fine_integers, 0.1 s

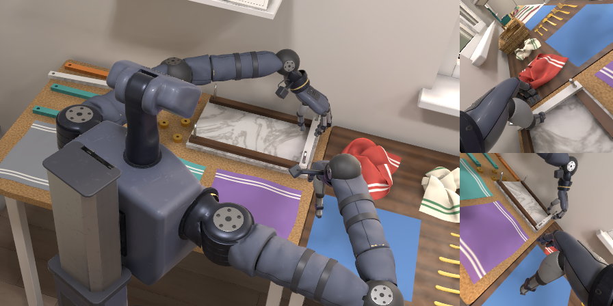R 405 -246 932, 0 0 -100, 74 67 0, 96, tips 15 -12 123, 21 106 124, 4 106 125, -13 107 122, -28 104 102. L 667 -62 869, 0 0 -100, -35 94 0, 27, tips 15 -26 124, 21 -68 125, 4 -67 125, -12 -69 122, -28 -70 110. Base. Camera -674 -733 2144, 59 42 -69, 63 -77 8
40547,-24570,93163,-12807,-28670,-11,9600,1495,-1205,12306,2110,10565,12424,396,10632,12533,-1253,10668,12163,-2815,10435,10223,66732,-6205,86879,5590,-30869,-1,2684,1522,-2562,12444,2061,-6774,12532,359,-6719,12547,-1213,-6860,12183,-2765,-6997,10953,0,0,0

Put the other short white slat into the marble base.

40515,-24469,93183,-12811,-28677,7,9600,1492,-1200,12307,2112,10562,12425,393,10631,12533,-1256,10666,12164,-2816,10434,10224,65551,-2606,88261,6931,-30595,-1,2723,1544,-2572,12452,2058,-6779,12530,359,-6809,12546,-1210,-6852,12184,-2760,-7014,10954,1,2,1
